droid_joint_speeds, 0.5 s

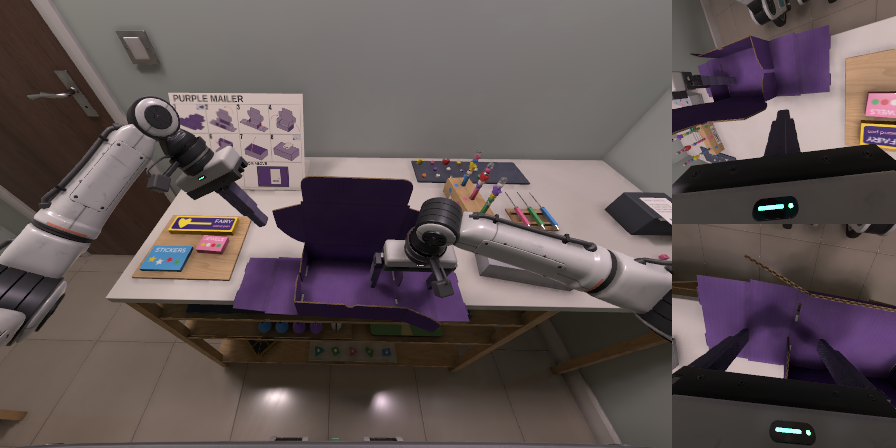R joints 57 40 -75 110 57 -88 68, 434 -160 796, 14 0 -99, 3 100 0, 127. L joints 55 34 -37 82 80 -100 31, 523 174 924, -2 -47 -88, 5 88 -47, 0. Torso joints 360. Base. Head 0 48. Camera 146 1 1328, 67 0 -74, 0 -100 0

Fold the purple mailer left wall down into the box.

[0.00, 0.00, 0.00, 0.00, 0.00, 0.00, 0.00, 0.00, -0.57, 0.53, 0.19, 0.61, 0.20, 0.21, -0.01, 1.00, -0.002, 0.000, 0.000, 0.000, 0.00, 0.00]
